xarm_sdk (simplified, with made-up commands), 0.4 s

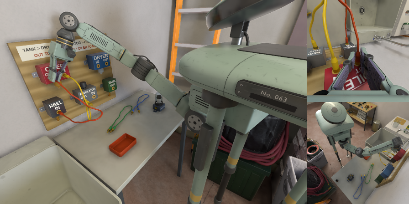R 702 444 351, -2 48 -88, -29 84 47, 13. Base. Camera -76 476 577, 70 -52 -49, -60 -80 -1
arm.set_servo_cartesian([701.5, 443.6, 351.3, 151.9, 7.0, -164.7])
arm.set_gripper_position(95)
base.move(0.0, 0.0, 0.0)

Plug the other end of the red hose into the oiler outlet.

arm.set_servo_cartesian([701.3, 442.6, 351.3, 151.8, 6.8, -164.6])
arm.set_gripper_position(188)
base.move(0.2, 0.1, 0.0)
